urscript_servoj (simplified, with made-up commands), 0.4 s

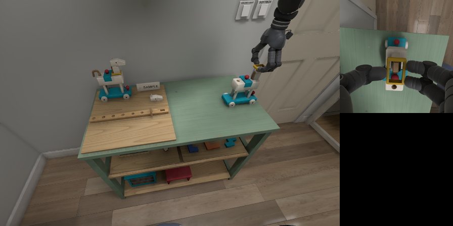R joints 133 46 -135 95 -77 26 -59, 783 -455 214, 0 0 -100, -99 -16 0, 30, tips 0 -28 158, 15 25 160, -15 25 160. Torso joints 534. Camera 136 -8 590, 68 -1 -73, -2 -100 0
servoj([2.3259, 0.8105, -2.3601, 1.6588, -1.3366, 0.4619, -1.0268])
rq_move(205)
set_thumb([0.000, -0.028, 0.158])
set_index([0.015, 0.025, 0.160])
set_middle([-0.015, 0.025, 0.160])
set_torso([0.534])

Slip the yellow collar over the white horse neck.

servoj([2.2995, 0.8201, -2.3568, 1.6698, -1.3173, 0.4374, -1.0142])
rq_move(229)
set_thumb([0.000, -0.025, 0.157])
set_index([0.015, 0.023, 0.159])
set_middle([-0.015, 0.023, 0.159])
